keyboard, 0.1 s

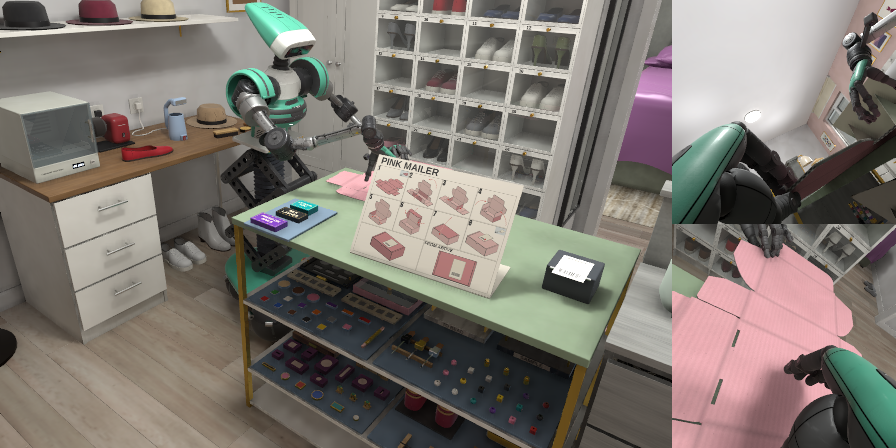R 171 672 1781, -10 99 -7, 72 12 68, 96, tips 15 -12 123, 21 104 125, 4 106 125, -13 107 122, -28 104 102. L 295 732 2100, 28 35 -90, -8 94 34, 0, tips 16 -36 124, 22 -49 125, 4 -49 123, -13 -47 121, -28 -88 110. Base. Camera 1594, 1 44 90, 100 -3 0

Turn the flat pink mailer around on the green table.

L> a1 w1
